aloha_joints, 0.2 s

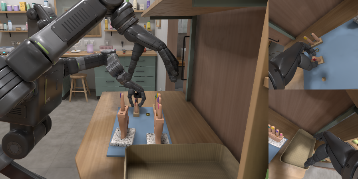R joints 126 56 -76 90 -96 95 -146, 534 -296 343, 1 -1 -100, 100 -1 1, 96, tips 15 -12 123, 21 106 124, 4 106 125, -13 107 122, -28 104 102. L joints 108 46 -97 125 57 -88 92, 480 180 74, 0 0 -100, -98 -19 0, 23, tips 15 -28 124, 23 -66 125, 6 -65 125, -10 -40 66, -22 -39 60. Torso joints 185. Camera 513 -839 475, -4 95 -30, 100 4 -1
[1.876, 0.797, -1.685, 2.189, 0.996, -1.538, 1.606, 0.23, 0.015, -0.028, 0.124, 0.023, -0.066, 0.125, 0.006, -0.065, 0.125, -0.010, -0.040, 0.066, -0.022, -0.039, 0.060, 2.196, 0.983, -1.329, 1.574, -1.669, 1.652, -2.555, 1.00, 0.015, -0.012, 0.123, 0.021, 0.106, 0.124, 0.004, 0.106, 0.125, -0.013, 0.107, 0.122, -0.028, 0.104, 0.102, 0.185]

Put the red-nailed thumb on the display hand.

[1.877, 0.797, -1.685, 2.189, 0.996, -1.538, 1.607, 0.16, 0.015, -0.032, 0.124, 0.023, -0.062, 0.125, 0.006, -0.060, 0.125, -0.010, -0.040, 0.066, -0.021, -0.039, 0.060, 2.196, 0.983, -1.328, 1.574, -1.669, 1.652, -2.555, 1.00, 0.015, -0.012, 0.123, 0.021, 0.106, 0.124, 0.004, 0.106, 0.125, -0.013, 0.107, 0.122, -0.028, 0.104, 0.102, 0.185]
